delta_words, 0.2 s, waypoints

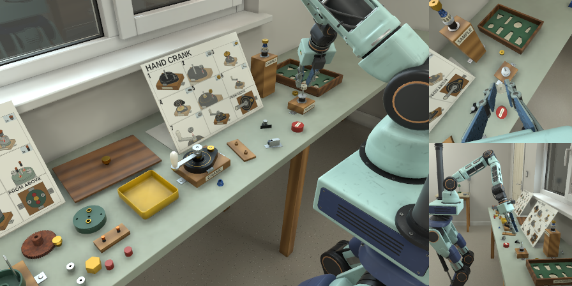R 294 530 1095, -3 88 48, 100 -1 8, 24. Camera 1418, -2 58 81, 100 3 0

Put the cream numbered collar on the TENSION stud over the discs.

R right 17 down 5 away 26 cw 1 close 4
